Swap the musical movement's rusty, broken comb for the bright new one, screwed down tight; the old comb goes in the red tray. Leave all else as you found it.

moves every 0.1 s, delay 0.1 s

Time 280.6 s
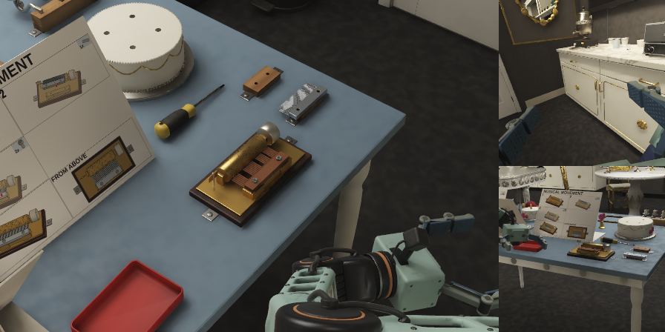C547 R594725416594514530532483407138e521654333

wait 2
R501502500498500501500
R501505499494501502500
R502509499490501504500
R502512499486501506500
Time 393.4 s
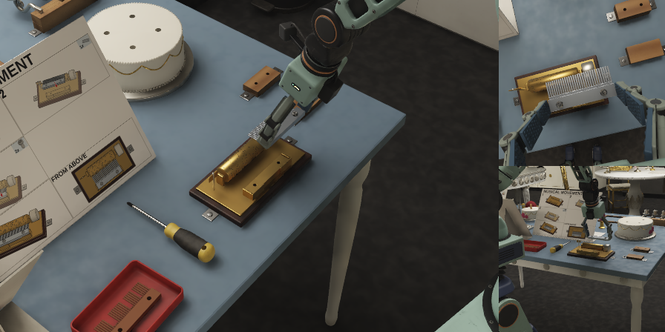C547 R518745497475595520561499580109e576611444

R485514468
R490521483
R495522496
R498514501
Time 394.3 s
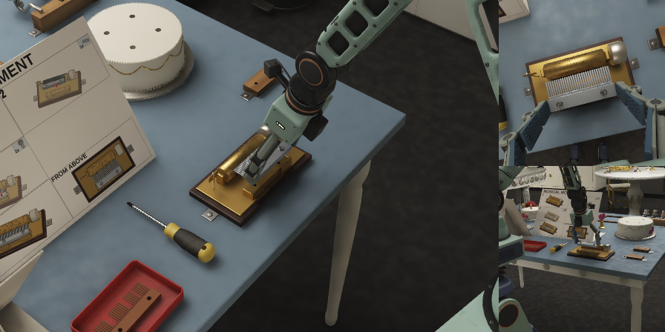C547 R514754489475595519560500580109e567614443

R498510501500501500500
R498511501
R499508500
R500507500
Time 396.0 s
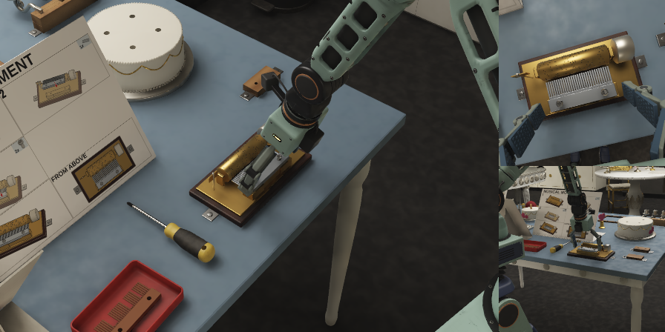C547 R513761489476595519561500579126e563619446

R498475497500500501474
R488469486
R476470474501500502460
R466480463502500502460
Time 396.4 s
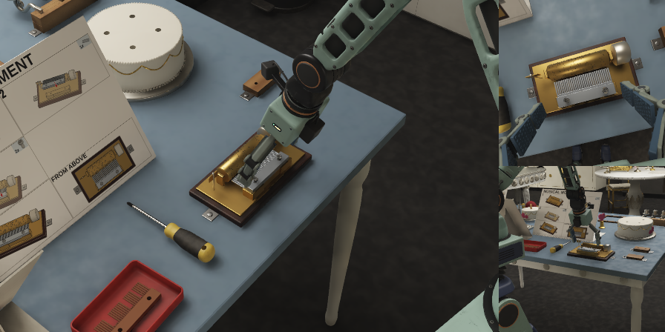C547 R509751485474595520561500579112e564610437

R462490458502500502460
R459497455502499503460
R460502455502499503470
R462508458502500503500
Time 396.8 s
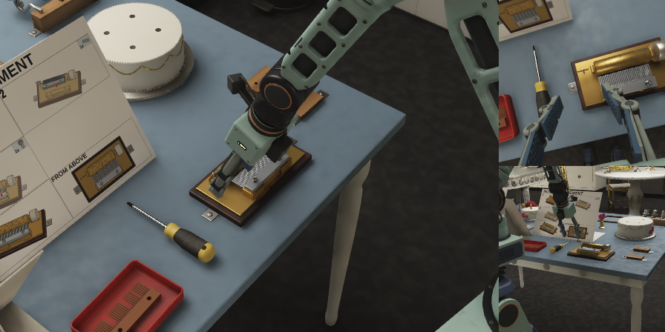C547 R493747466470593523561500579055e550607421

R466515462502500502500
R479521475
R491523490
R498516499500500501500
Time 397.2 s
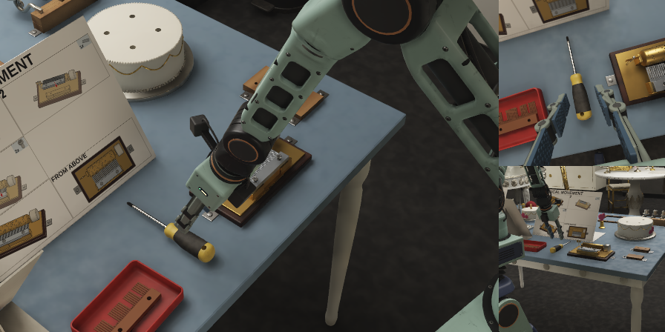C547 R482754452468592525561500579047e536613411

hold
hold
hold
R499507498
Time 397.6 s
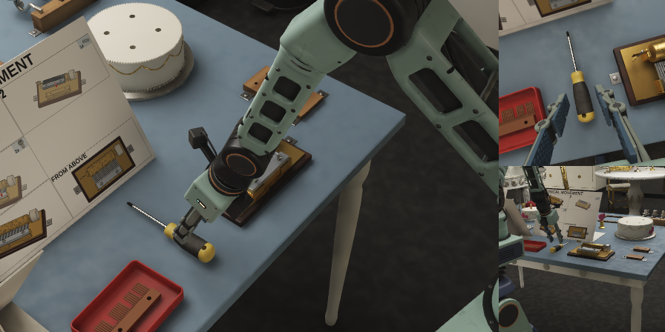C547 R482757453467591525561500579047e536614412

R499513496500501500500
R499517497
R499518499
R500519501
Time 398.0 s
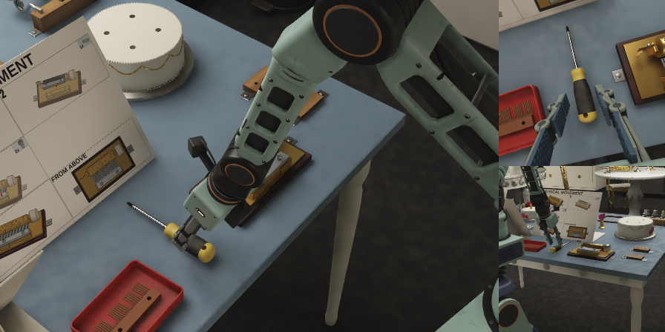C547 R481762451468591525562500579047e531619412

R501517500
R500510500
hold
hold
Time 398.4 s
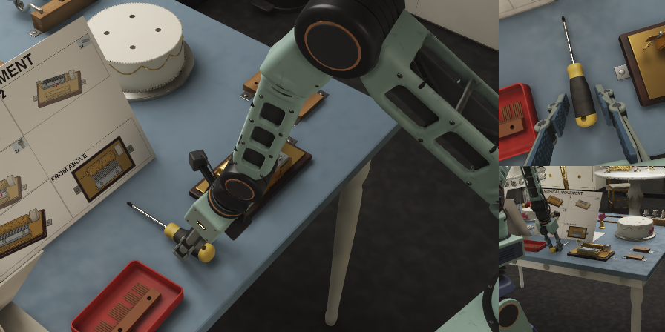C547 R481768452468591525562500579047e529623413

R500499500500500500460
R500500500500500500460
R501500500500500500460
R500500500500500500465
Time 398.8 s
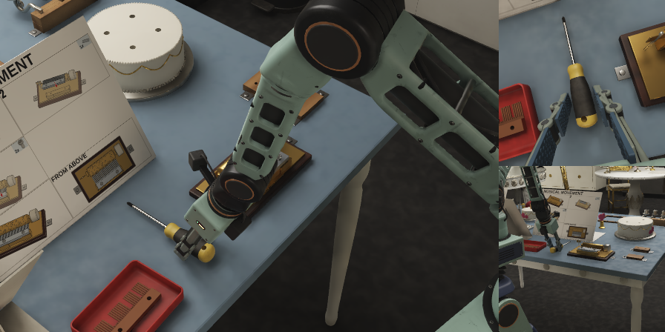C547 R481768452468591525562500579032e529623413

R500500500
hold
hold
hold
R500488500
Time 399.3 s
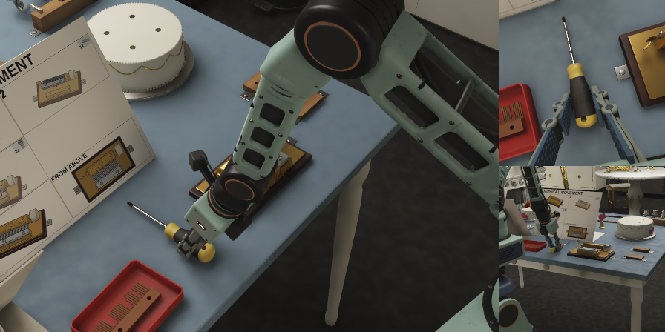C547 R481768452468591525562500579032e529623413

R500475500501500499500
R501463500504495496500
R501455501509489492500
R502447502514483486500
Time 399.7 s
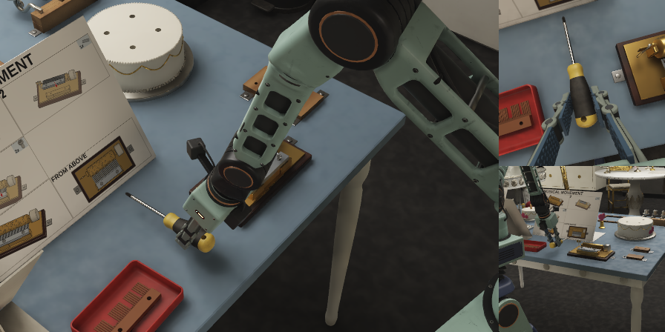C547 R482756452470591527557494582032e534613404

R503443503518478481500
R505441506520474477500e513480452
R507443510521473473500e514485464
R511446515521472470500
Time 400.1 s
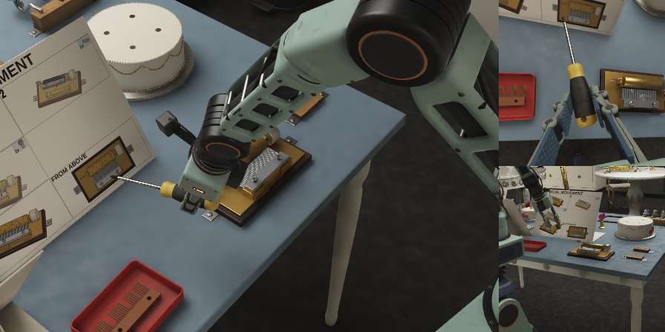C547 R484732454484589543519461590032e541603386

R514449518519472468500
R519455523517473467500
R523462528516474465500
R529473535514475463500
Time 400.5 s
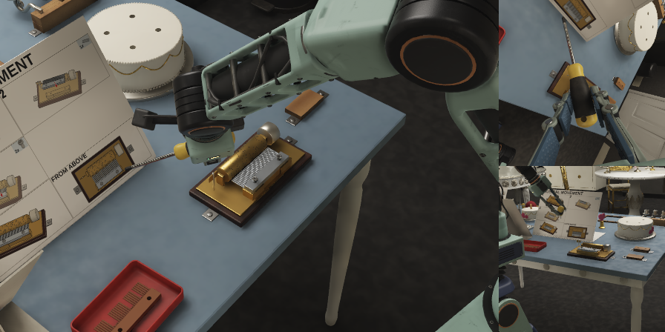C547 R491711462501578563460443572032e546600382

R533484540512477462500
R537494544511480462500
R538501544509482463500e477517502
R537509542507485467500e474521504
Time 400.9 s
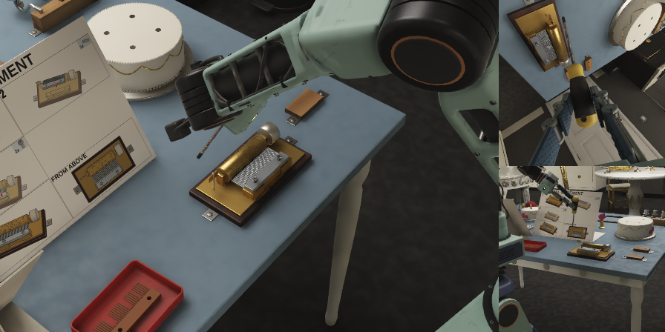C547 R505705480517560578414470542032e540604384

R533516537505489473500e473524507
R521523524503493483500
R509525510502497491500
R502517501
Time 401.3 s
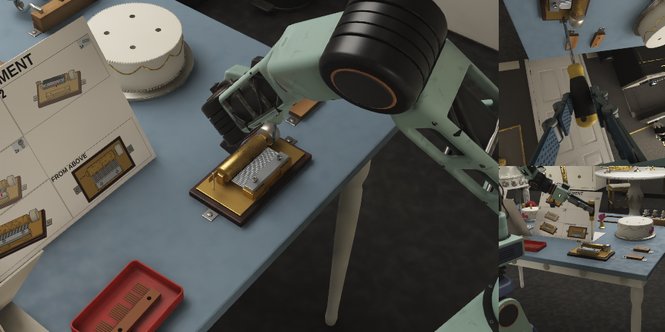C547 R516713494524547585404499527032e529614386

hold
R501500500
hold
R500501500
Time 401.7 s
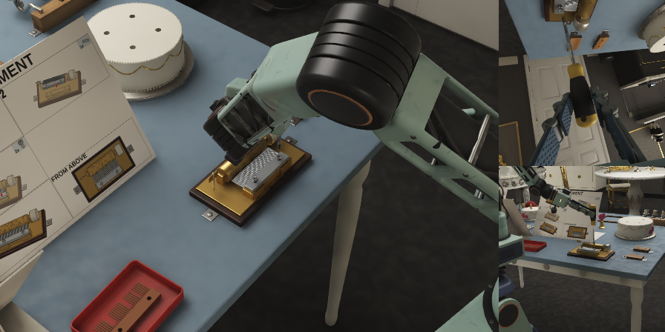C547 R517715494524546585404501527032e528616386

R500507501499500500500
R501512502
R501512502
R500510500
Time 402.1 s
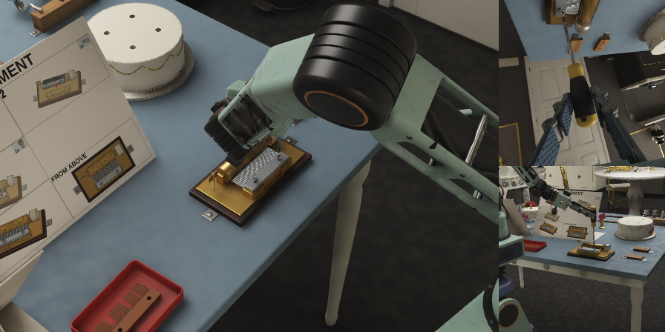C547 R517719495525547585404501527032e526618387

R500508500
R501507500
R500506500497499501500
R500506500493499502500
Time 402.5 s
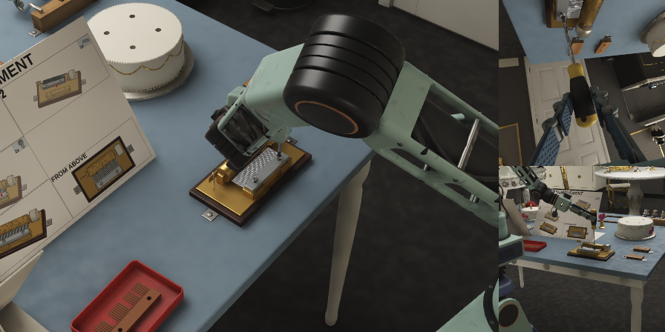C547 R517721495524547585404500527032e525619387

R500506500488500503500
R500505499485500504500
R500505499482499505500
R500505499481499505500
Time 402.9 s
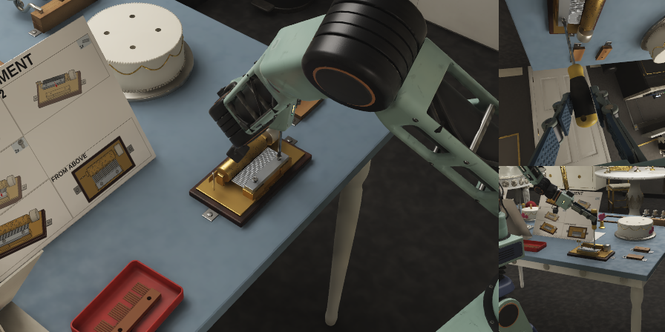C547 R517720496522559577404500528032e534610395

R501505500481500505500
R501505501481500505500
R502504501480499505500
R502504501480499505500
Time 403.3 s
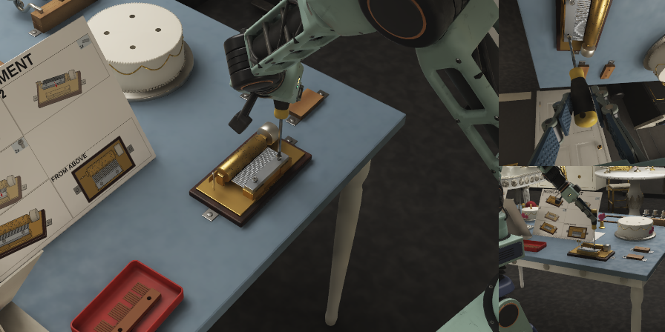C547 R517720496517579559404500528032e548603409

R502504501480499505500
R502504500480500505500
R503504500480500505500
R503504500481500505500
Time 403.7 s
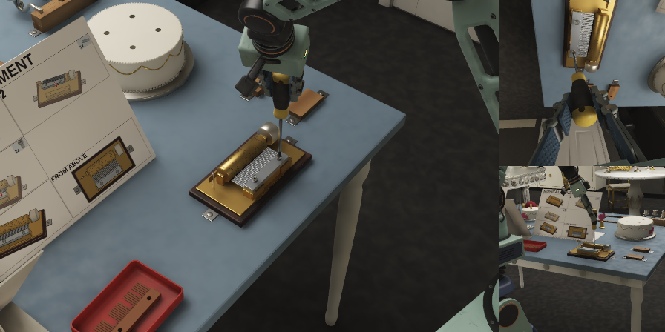C547 R517720497510593535404500527031e559602422

R503504500481500505500
R502504500482499505500
R501505500484499504500
R500505499487500503500
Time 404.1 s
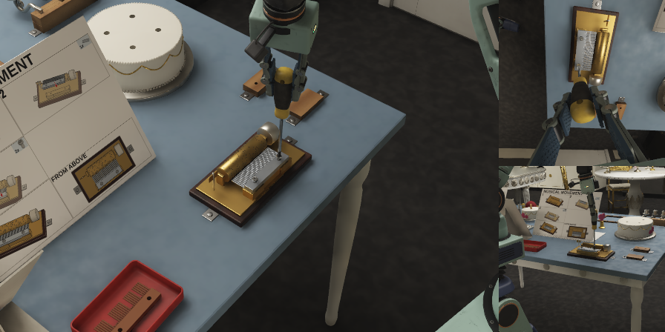C547 R518720498503599512404500527031e565606433

R500505498491500502500
R500505498494499502500
R500504498496500501500
hold
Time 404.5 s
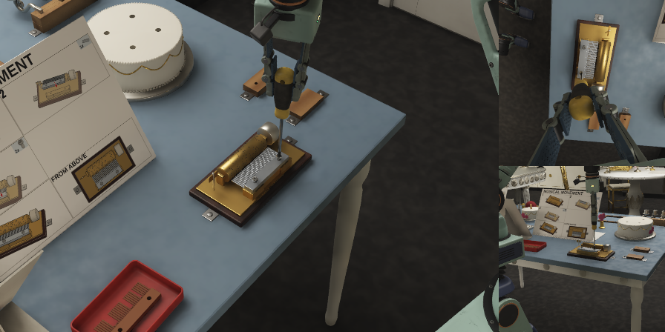C547 R518720498500600502404500527031e566609437

hold
R501504500
R501504502498503501500
R503504501498524501500
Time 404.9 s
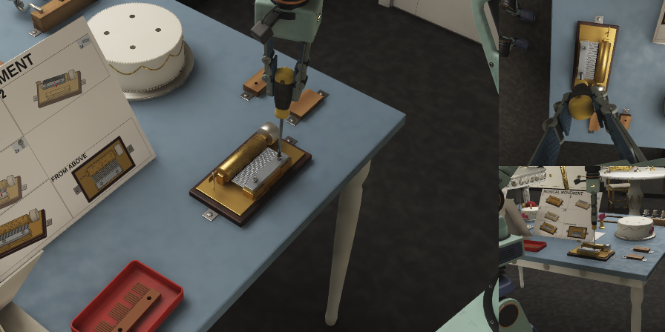C547 R518720498500600501404500528030e567609438

R503504498499547500500
R503503496500558499500
R502503495500559499500
R502503495499559500500
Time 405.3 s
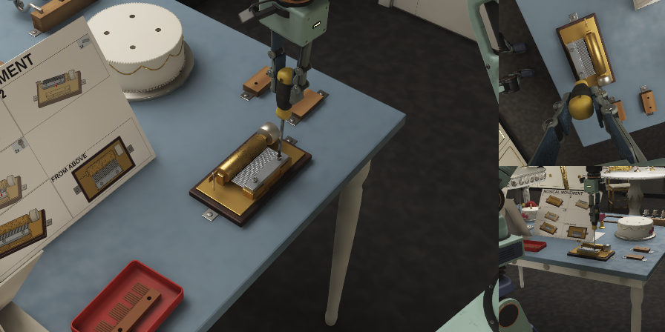C547 R519720498499600500444500583030e563608434

R501503495499559500500e484499487
R500503495499560499500
R498503495499559499500
R498503495499560499500
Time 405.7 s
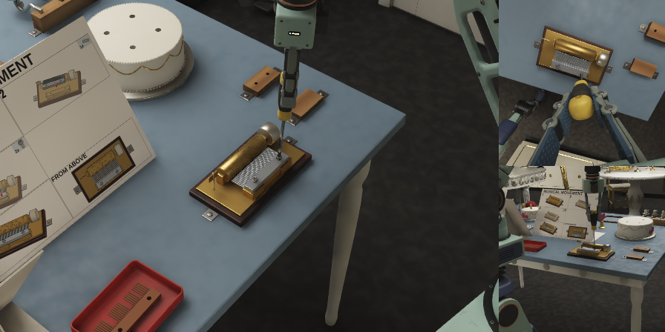C547 R519720496499600500529500596030e557607428

R497503495499559500500
R496503496499559500500
R495503497499560500500
R495503498499559500500
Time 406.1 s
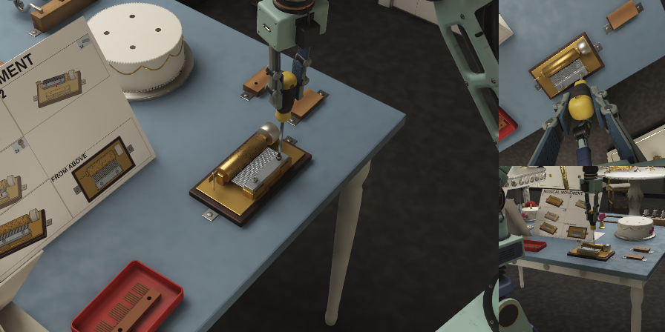C547 R518720494499600501592500538030e551608424

R495503499499560500500
R495503500499560500500e480511492
R496503501499560500500e480512492
R496503501499560500500e481512494
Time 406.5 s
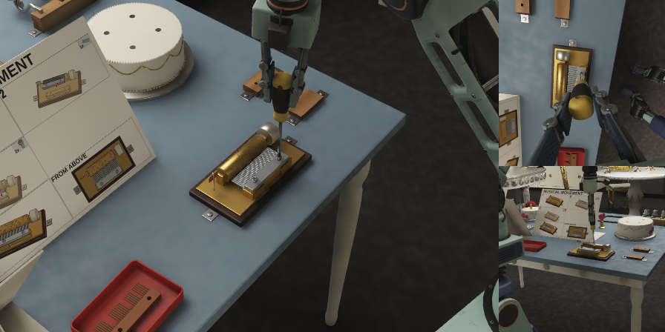C547 R516720495500600500588500452030e543612420

R497503502499560500500e482513495
R498503503499559500500
R499503503499560500500
R500503503499559500500
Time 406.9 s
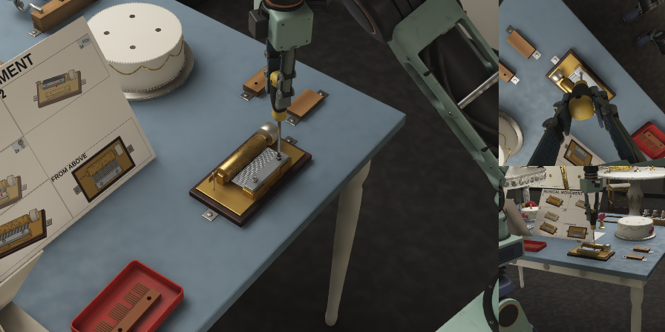C547 R515720496499600500517500401030e536617418

R501503503499559500500
R501503502499559500500
R502503502499556499500e484516495
R501503500499535499500
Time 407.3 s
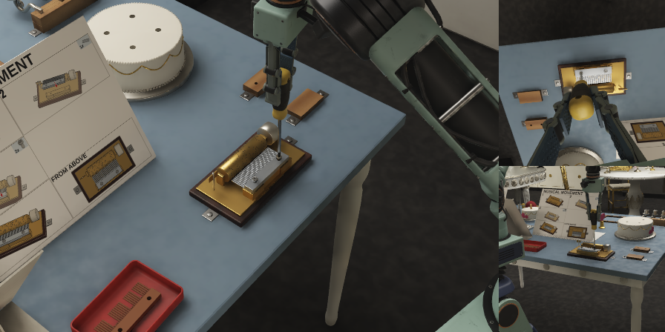C547 R516720498499600500435499424030e531623417

R500503499500512499500
hold
hold
R500497500499500500500
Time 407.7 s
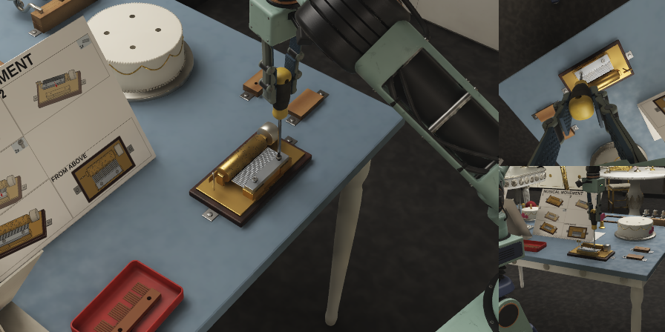C547 R516720498500600501421500439030e530624416

R500492500499496500500
R498492499499475500500
R497496498500453500500
R498499496500444500500
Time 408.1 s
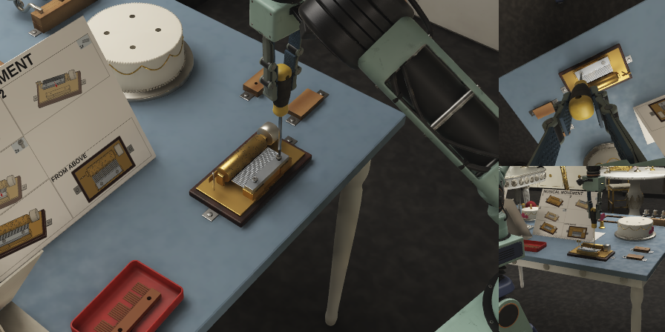C547 R515718498500600499439499421030e533621417

R499499495500442500500
R499499495500441500500
R500500495500441500500e512489502
R502500495500441500500
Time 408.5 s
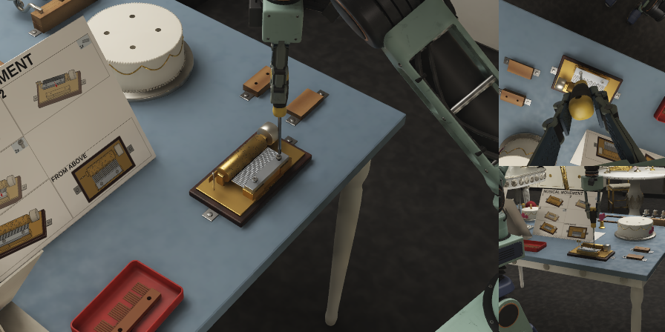C547 R515718496500600500522500403030e539615418

R503500496500441500500
R504499497500441500500
R504499497500441500500
R504499498500441500500
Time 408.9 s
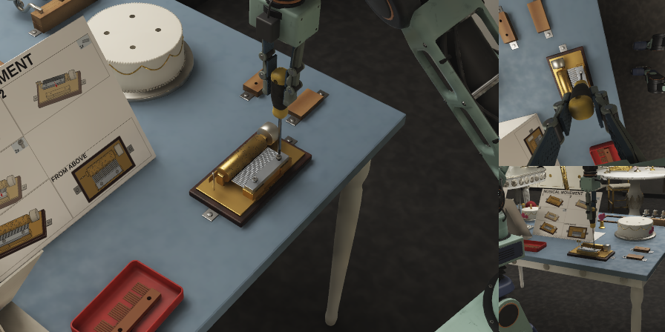C547 R516718494500600500590500457030e546610421

R505500499500441500500
R505500501500441500500
R505500502500441500500
R504499503500441499500
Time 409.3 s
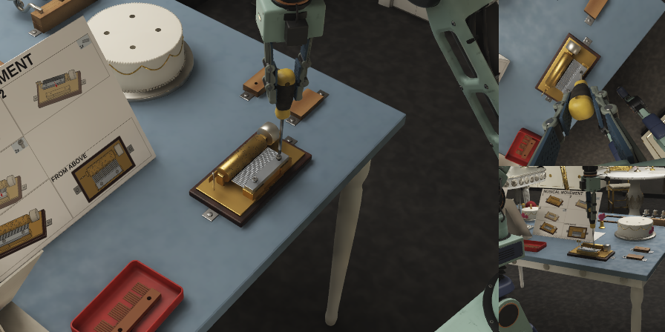C547 R518718494500600500590500544030e553607425

R503500503500441499500e511499508
R502500504500440500500
R502500504500441500500
R501499505501441500500
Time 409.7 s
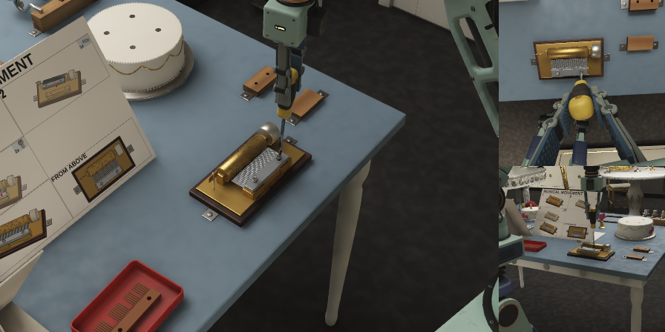C547 R520718496500600499522501598030e559607429

R499499505501441500500
R498499505500440500500
R498500504500442500500
R497501503500442500500
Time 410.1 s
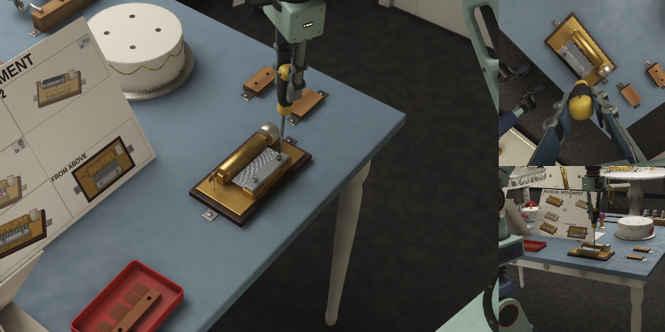C547 R519718498500600500437500578030e564608434

R496500502500441500500e508504509
R495500502500441500500
R495500501501440500500
R495500500501441500500
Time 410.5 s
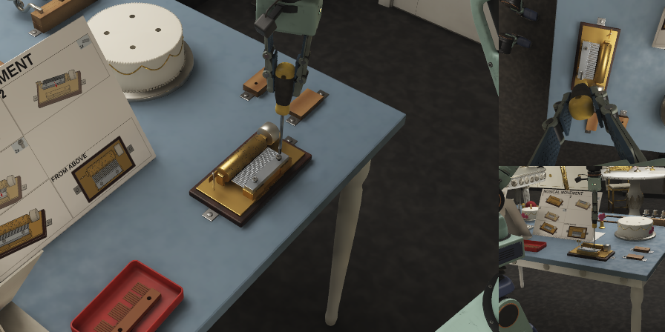C547 R517718499500600500400500500030e568609438

R496500498500445500500e515504512
R497500499500466500500e512504510
hold
R500499499
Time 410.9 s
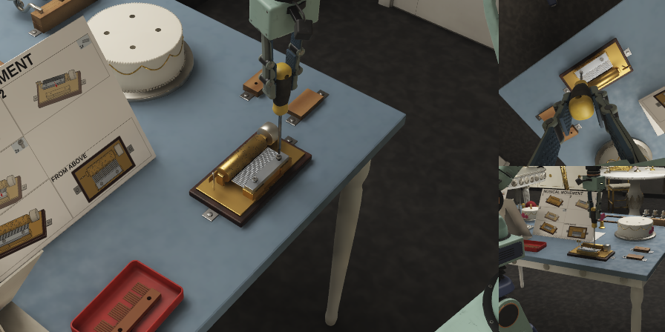C547 R516718499500600500420500440030e572611442

R501499500500500500500
hold
R500500500
hold
